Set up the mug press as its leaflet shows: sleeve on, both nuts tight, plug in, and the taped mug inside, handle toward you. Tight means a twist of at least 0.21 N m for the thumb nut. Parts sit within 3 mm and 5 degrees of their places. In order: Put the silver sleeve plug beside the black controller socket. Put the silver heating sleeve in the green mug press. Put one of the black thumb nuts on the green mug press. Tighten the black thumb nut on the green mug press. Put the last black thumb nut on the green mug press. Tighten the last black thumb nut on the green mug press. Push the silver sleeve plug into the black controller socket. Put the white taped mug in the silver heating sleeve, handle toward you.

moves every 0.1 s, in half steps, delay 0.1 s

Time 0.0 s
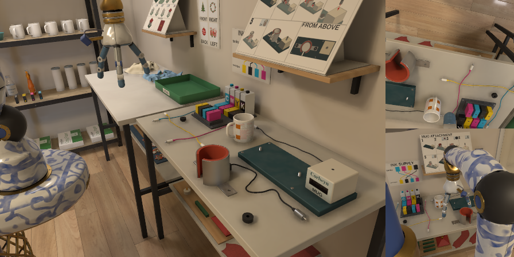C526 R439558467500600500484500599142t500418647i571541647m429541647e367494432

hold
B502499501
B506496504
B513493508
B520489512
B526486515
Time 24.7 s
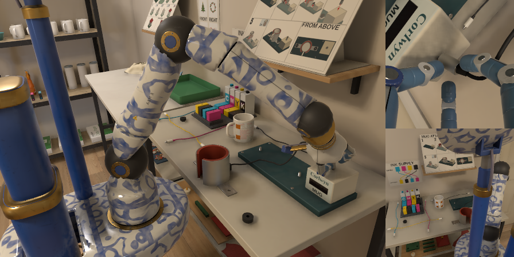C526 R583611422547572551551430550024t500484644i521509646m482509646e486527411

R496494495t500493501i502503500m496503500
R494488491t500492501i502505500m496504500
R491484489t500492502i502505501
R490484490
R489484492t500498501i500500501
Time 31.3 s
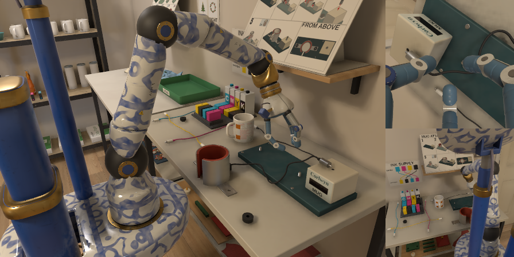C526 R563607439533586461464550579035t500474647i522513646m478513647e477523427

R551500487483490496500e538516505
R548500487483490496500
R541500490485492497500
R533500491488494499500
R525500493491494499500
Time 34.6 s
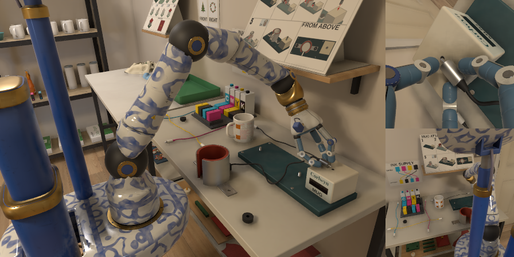C526 R581616429538578451458562566026t500478647i517510646m481511647e492531429

Rt500503500i499501501m503499500
R500506500t500505500i497499501m505497500
Rt500505500
Rt500505500i496499500m505497500
R501504498t500505500i500502500m500501500
Rt500502499i496500499m505498498
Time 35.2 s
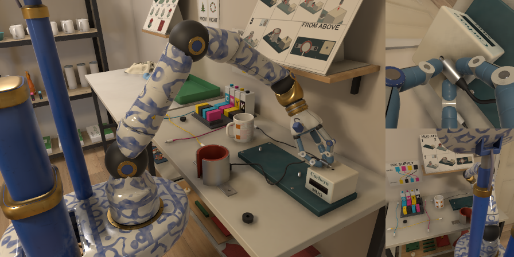C526 R581616429538578451458562566018t500483647i515507647m484508647e492531429

Rt500504497i493498497m507497496
hold
Rt500503498i494498498
Ri494499498m507498497
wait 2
R500490500t500504499i492498497m508498497
R501478498t500505498i490497495m510496495
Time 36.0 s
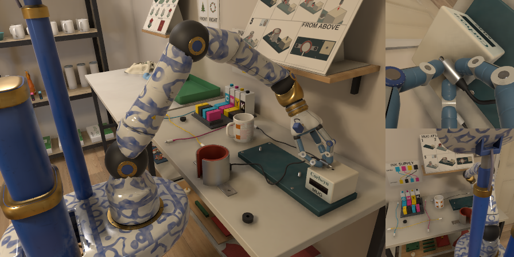C526 R581616429538578450458562566016t500484646i515507646m485507646e492531429

R501470498i489496495m511496495
R500472500
R499482502i489497495m512497495
Ri488497495
Ri488498495
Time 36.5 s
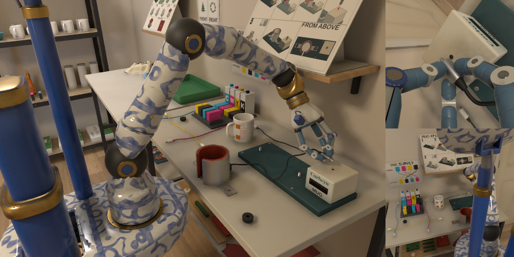C526 R581610429538578451458562566014t500487644i515506646m486507646e490530429

Rt500501500
R501500498502502501500m512498495
R502498497511506495500i488498495
R502496494524512490500
R501494488539522483500i488499495
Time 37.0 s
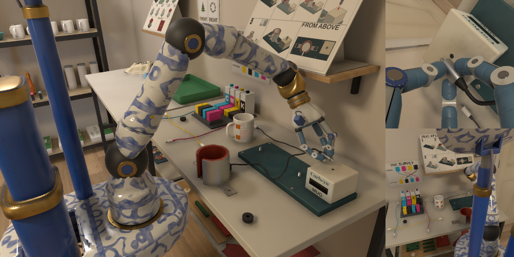C526 R582610429538580454462560571014t500487645i515506646m486507646e490530428

R502494487550528481500
R501494484557532481500
R501494484560532483500
R503494482562534487500m512498495
R503494482562534492500t500500501
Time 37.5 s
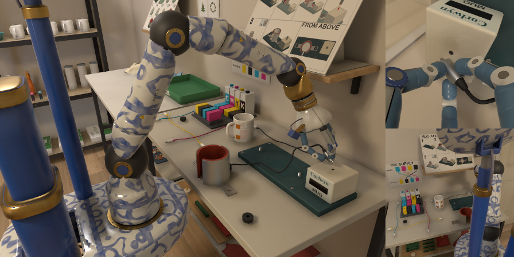C526 R582609426543589487495517598014t500487645i515506646m486508646e482524418

R503496482562536495500
R503496482563534497500i487499495
R501496484563534500500
R503496482564534503500
R503496482563532507500i487499494
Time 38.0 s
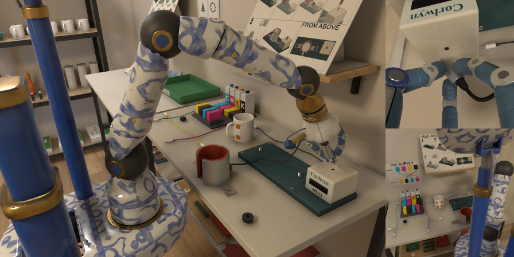C526 R583609423546587519523467592014t500488646i515507646m486508646e479524409

R503498482562530509500t500499500
R502500487555524509500
R502500490543518508500
R505508496528512505500
R506516499515506503500
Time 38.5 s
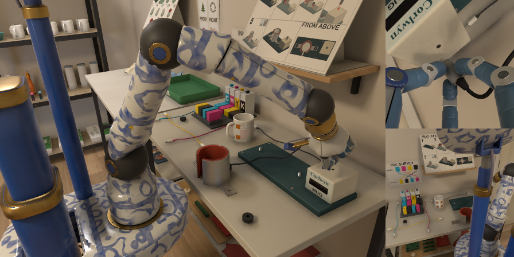C526 R584608421547575547545434560014t500487645i515506646m486508646e481527397

R503514502
hold
R500500500
hold
R500500500502500501500
R499504502504500501500
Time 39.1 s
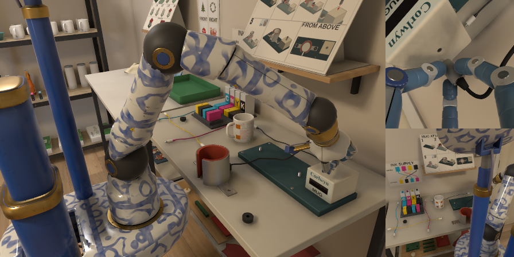C526 R584610421547574549547432557014t500487645i515506646m486508646e483528395

R498508503506502499500
R498510503507502497500
R498510503506502499500
R497508501504500501500
hold
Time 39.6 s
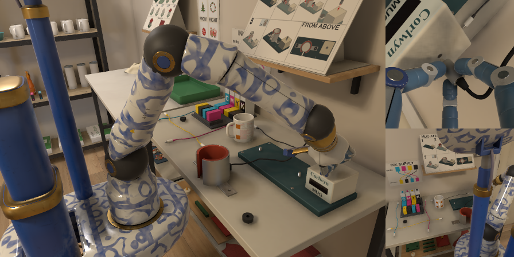C526 R584613422548571552547430553014t500487645i515506646m486508646e483529393

hold
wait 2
R502502501
R502504501
R500504500
R498504499
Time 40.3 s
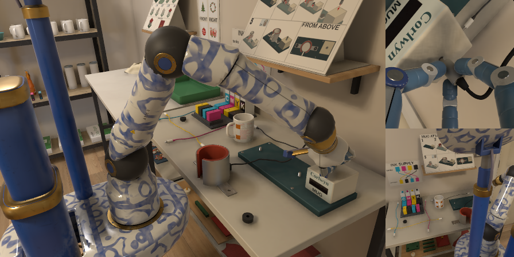C526 R584614422547571552547429553014t500487645i515506646m486508646e484530392

R500504500
R500504500
R500504500t500504497i490496495m509494495
R500504500t500504498
R500506500i490497496
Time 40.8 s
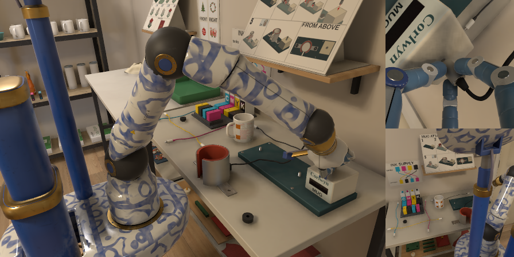C526 R584615422547571552547429553013t500488644i515506646m486508646e484530391

Rt500501500m510496496
R500498500
hold
Rt500501499i489498495
Rm510497495
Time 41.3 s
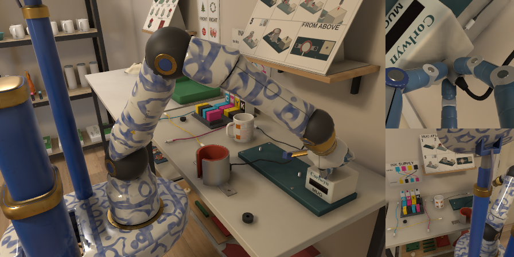C526 R584615422547571552547429553013t500489644i515505646m486507646e484530391

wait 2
R500502500t500503499i487497495m512497495
R502506501t500504498i485496493m514496493
hold
Rm514494493
hold
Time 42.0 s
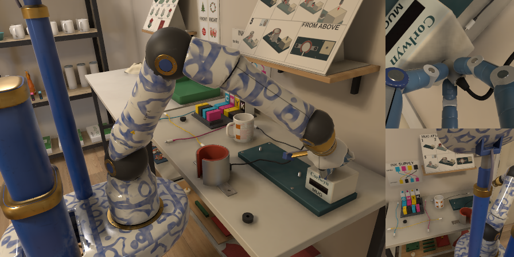C526 R584615422547571552547429553012t500490643i515505646m487508646e484530391

hold
Ri484496492
Rm514495493
Ri484497493
Rt500502499
R500500500
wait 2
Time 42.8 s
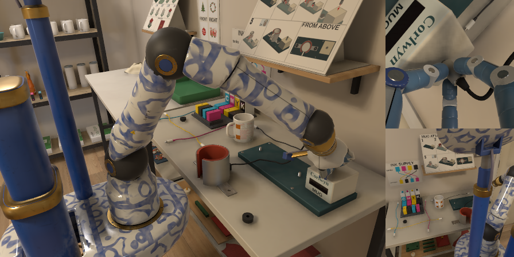C526 R584615422547571552547429553012t500490643i515505646m487507646e484530391

Ri484497492
R500500500
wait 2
Rm515495492
Ri485496493m514495493
Rt500501500i492499497m507498497
Rt500499500i500501500m500500501
Ri501501500m499501500
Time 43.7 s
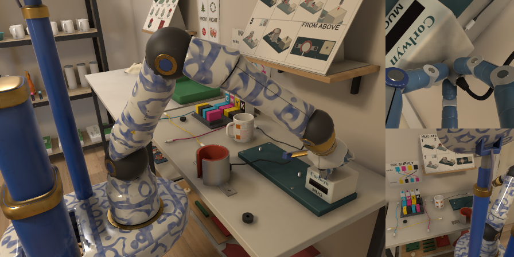C526 R584615422547571552547429553012t500490643i515505646m487507646e484530391

Rt500498500i501501500m499501500
Rt500497500i501501499m498501499
Rt500497500i502502499m497501499
Rm498501500
hold
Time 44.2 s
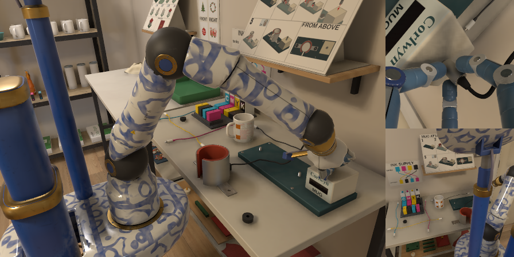C526 R584615422547571552547429553018t500486644i518506646m484509646e484530391

Ri500501500
R502502501
Ri499500500
R501500498
R501496498
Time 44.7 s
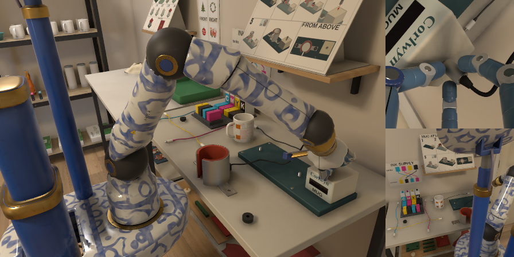C526 R584615422547571552547429553021t500486643i520508645m483510646e484530391

R500496500
R500494500
R500494500i498500500
R500496500
hold
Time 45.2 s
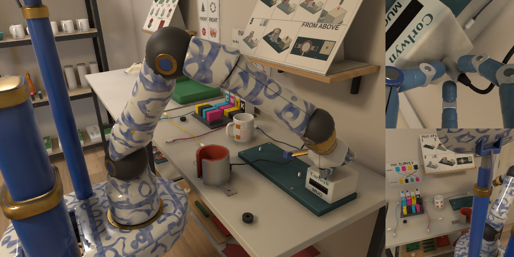C526 R584614422547571552547429553021t500486643i520507646m483510646e484530392

R500498500i498500500
hold
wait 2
Rt500494501i501503500m497502500
Rt500493502i501505500
Rt500492502i501506500m497502500
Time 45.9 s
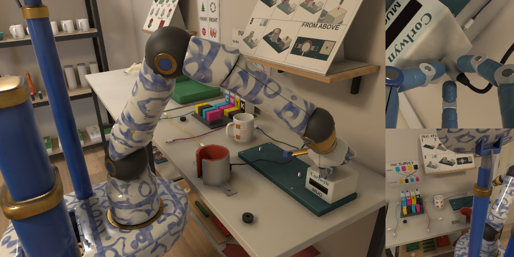C526 R584614422547571552547429553023t500483644i520508646m482510646e484530392

Rt500495502i501506500
hold
R499500502
Ri500499500
R497500501i500498500
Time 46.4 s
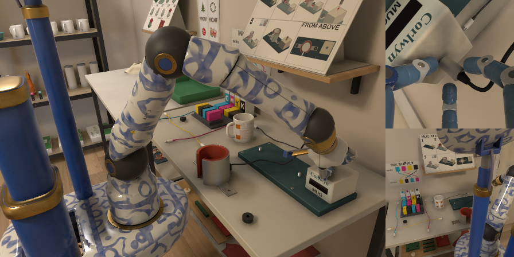C526 R584614422547571552547429553032t500477646i521514646m480512646e484530392

hold
hold
hold
hold
hold
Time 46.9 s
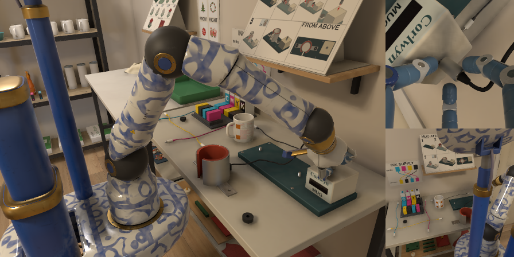C526 R583614422547571552547429553031t500476646i521513646m480512646e483530392

hold
hold
hold
hold
hold
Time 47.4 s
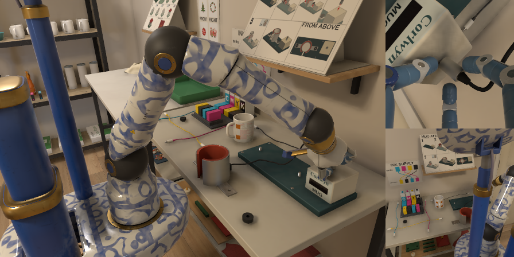C526 R583614422547571552547429553031t500476646i521513646m480512646e484530392

hold
hold
R496494495
R490488490
R486482485
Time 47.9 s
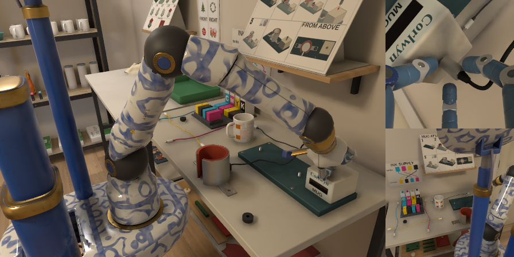C526 R583613422547571552547429553031t500476646i521513646m480512646e483530392

R486482485
R487482484
R486484485
R486484485
R483484486499500502500t500496500i503501500m497502500
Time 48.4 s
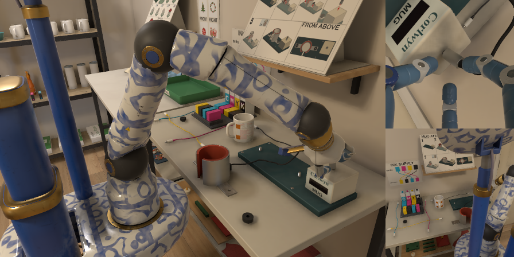C526 R579609418547571552547429553031t500476646i521513646m480512646e479527393

R479486492496498502500t500491500i508504500m492505500
R474488499494496501500t500486500i512507500m487507500
R466494510490494500500t500483500i515509500m485509500
R459498520484492501500t500482500i516509500m483510500
R451500529483490503500t500482500i517509500m483510500
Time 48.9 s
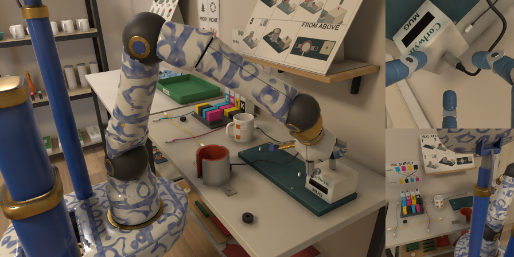C526 R572606417546574549546433558062t500460646i533520646m467519646e473524397

R445502530481488504500t500482500i517510500m483510500
R441502532481486504500t500482500i517510500m484509500
R443500533479486505500
R444500532481486506500
R444502532481486506500
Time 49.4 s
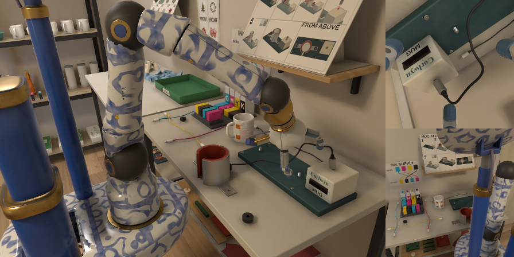C526 R557607425539583540540446574113t500435647i556532647m445532647e462519409

R444502532482486505500
R443500533482486505500
R441500532483486507500
R444502532483486507500
R444504532483484507500
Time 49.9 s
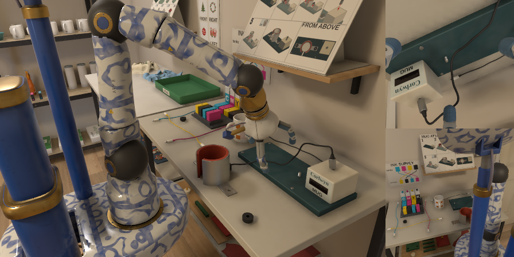C526 R541608433531590530532461586115t500434647i557533647m444532647e450517421

R444504532483484507500
R444504532484486509500e458506539
R446504533484486509500e458508539
R443506533484484509500
R444506532485484507500
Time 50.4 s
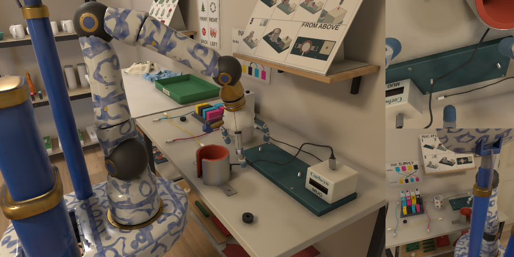C526 R526609441522596519522477595115t500434647i557533647m444532647e438518432

R446508533487486508500
R446512533488486511500
R446514533489486509500e469512520
R449516531490486508500e470512518
R457516526491488506500e478510511
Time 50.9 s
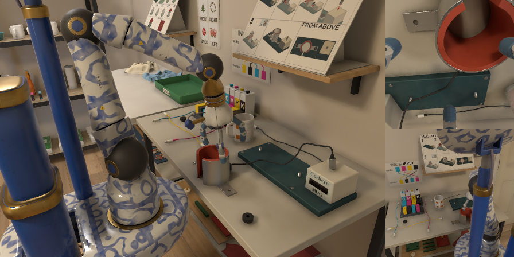C526 R509613450514599508509491599115t500434647i557533647m444532647e426522439

R465514522493490507500e487506505
R473512518495494507500e491504503
R482510512498496503500
R491504506
hold
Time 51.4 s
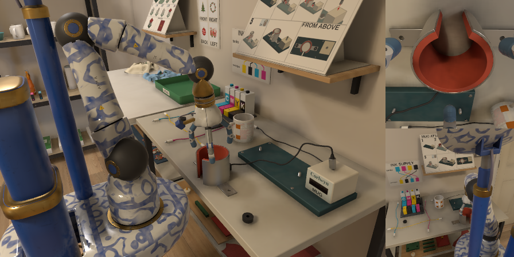C526 R503616453510599504504495600115t500434647i557533647m444532647e422524440

hold
hold
R501516503
R501532506
R502540504
R501540503
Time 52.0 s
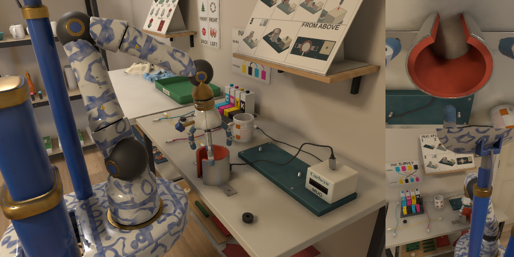C526 R503619454509599504504495600115t500434647i557533647m444532647e425523439

R500542500e531490494
R502540501t500505500i498499500m502499500e532492496
R500538500t500510500i493496500m507496500
R499532502t500513500i490494500m510494500
R499518502i490494500m510494500
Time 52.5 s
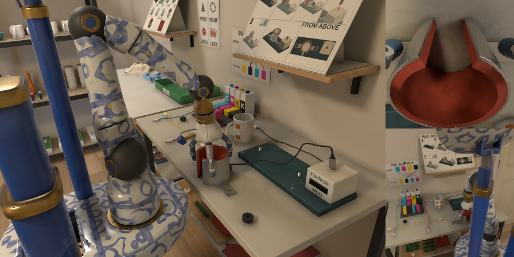C526 R503630454509599504504495600110t500438647i556532647m445531647e433520437

R500506500t500502501i493496501m509495501
Rt500517500i476486498m528484498
Rt500533495i459476489m544474489
Rt500538493i454474486m549472485
hold
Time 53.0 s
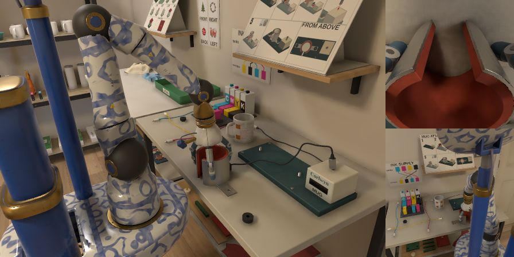C526 R503632454509599504504495600099t500442647i549528647m449529647e436520436

Rm548472485
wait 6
R500482500
R503458499
R510440500
R523436502e482506512
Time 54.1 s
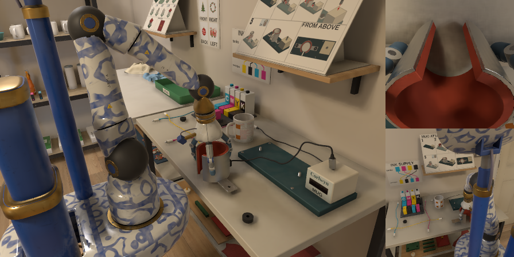C526 R504625454510599504504495600099t500443647i549528647m449530647e430521438

R549444507e524496500
R572458509e568486479
R586476509e602480451
R588490510500500500500e630482400
R578492510m547471485e645498350
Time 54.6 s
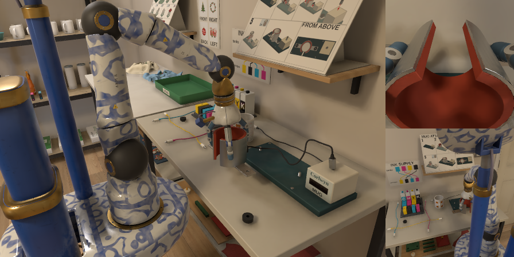C526 R520617456508600503504496600099t500443647i549528647m449530647e442518433

R568492511504500498500
R562494512
R566500514
R578498510
R582498511
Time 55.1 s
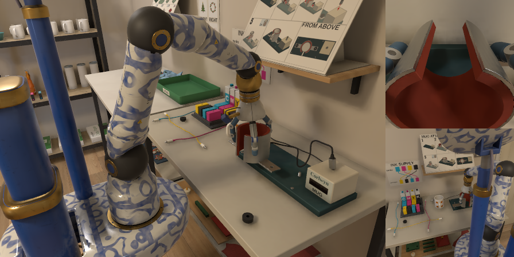C526 R541615459508600504504495600099t500443647i548528647m449529647e478524407

R571496513498500499500
R554496513
R546494515
R541494514
R537494513
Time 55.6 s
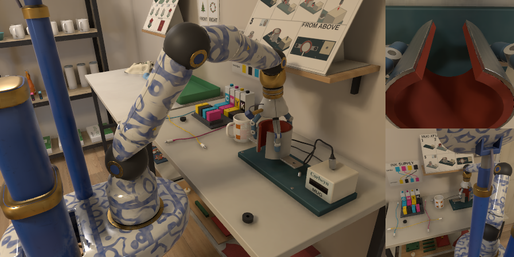C526 R555615462508600504504496600099t500443647i548528647m449529647e491530407

R528496512
hold
hold
hold
hold
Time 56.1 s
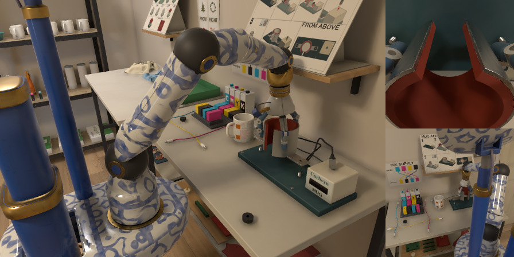C526 R560614464509600504504496600099t500443647i548528647m449529647e496533409

R499512497501500498500m547470485
R496526495502498497500
R496532492502498497500
R497526493e505506489
R498518496501500498500
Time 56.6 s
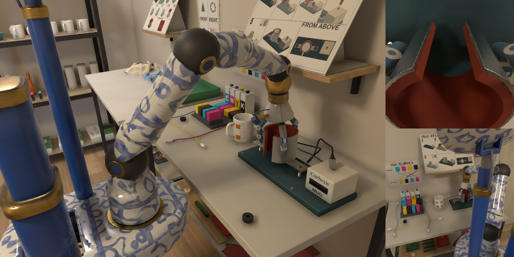C526 R559621463510599505503495600099t500443647i548528647m449529647e496534407

R498512499
R497506501
R499504502500498500500
R500500500500500500500
R498500499500502500500
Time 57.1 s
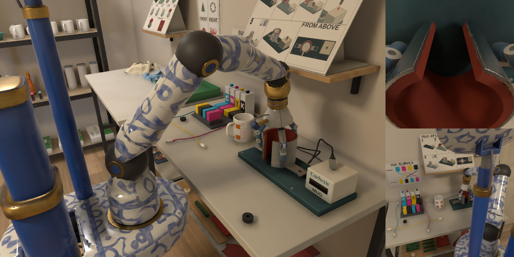C526 R559623463511599505502495600099t500442647i548528647m448529647e497534407

R498500499
R499500497
R502498497500498500500
R503498499
R502500501i456473486
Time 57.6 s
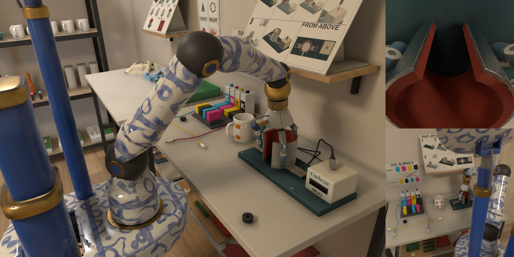C526 R559624463510599505502495600099t500443647i548528647m448529647e497535407

R501500503501502498500
R499500502
R496500502500498500500
R496502499
R497502498500498500500
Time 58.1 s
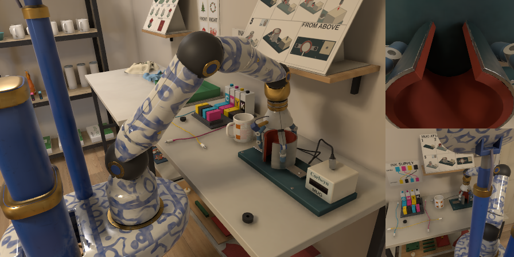C526 R559625463510599505502494600099t500442647i548528647m449529647e498535407

R499502497
R501504498500502500500
R501504498
R500502500
R500500500500498500500
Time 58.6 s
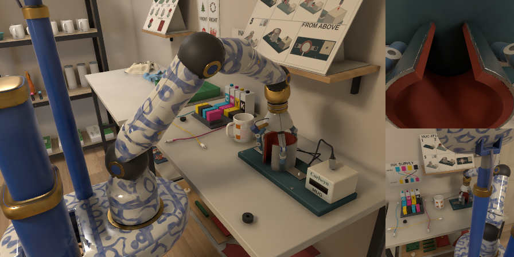C526 R559626463510599505503494600099t500442647i548528647m449529647e498535407

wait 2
R500502500t500527497i466479492m537477492
Rt500510500i488493500m513492500
Rt500499500i501500500m499500500
Rt500499500i501501500m499501500
R500500500t500499500i501501500m499501500
Rt500498500i501501500m499501500
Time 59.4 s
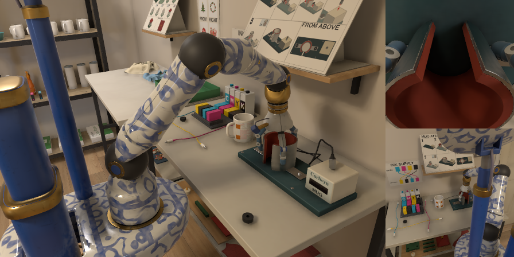C526 R559627463510599505502495600105t500440647i550529647m446530647e498536407

Rt500494500i505503500m496502500
Rt500493500i507504500m495503500
Rt500496500i505503500m497503500
Rm500501500
Rt500501500
Rt500501500
Rm501499500
hold
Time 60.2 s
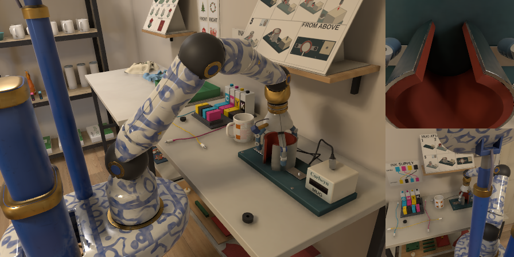C526 R559627463510599505502494600114t500435647i556533647m443532647e498535407

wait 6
R500488500
R500474500
R498464499
R499460497
R501458498
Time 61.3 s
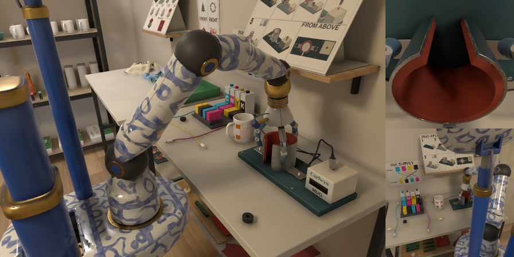C526 R559621463510599505502494600114t500435647i556533647m443532647e497534407

R500458500t500502500i499499500m503499500
R498460496t500508500i494496500m508496500
R494466491t500512500i491494500m511494500
R487478481i490495500m511494500
R479488474t500507500i490495500m511494500
